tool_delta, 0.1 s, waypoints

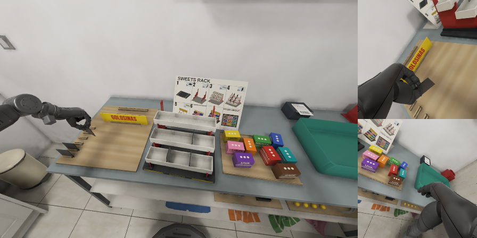R 491 322 38, 0 100 0, 38 0 92, 96, tips 15 -12 123, 21 106 124, 4 106 125, -13 107 122, -28 104 102. L -453 456 430, -4 100 2, -54 0 -84, 0, tips 16 -42 123, 20 -56 123, 4 -54 120, -10 -40 66, -21 -39 60. Base. Camera 613, 0 68 73, 100 0 0

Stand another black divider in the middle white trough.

R500500500499499499500t500500500i500500500m500500500r500500500l500500500 L549476488500499520500t502487495i500507497m500505497r499500500l500500500 B500500500
